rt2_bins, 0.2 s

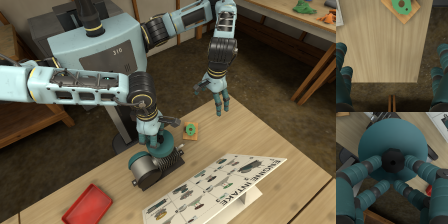R 432 -6 229, 0 0 -100, 68 -73 0, 25, tips 18 -19 130, 19 22 131, -19 9 127, -19 -11 128. L 410 264 215, -1 0 -100, -100 1 1, 112, tips 19 66 131, 19 -66 131, -19 -66 131, -19 66 131. Base. Camera 706 -87 723, -54 28 -79, 54 84 -7

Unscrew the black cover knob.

0 134 126 128 128 128 213 236 128 137 122 128 118 116 128 119 118 128 138 118 128 128 128 128 128 128 0 128 128 128 128 128 128 128 128 128 128 128 128 128 128 128
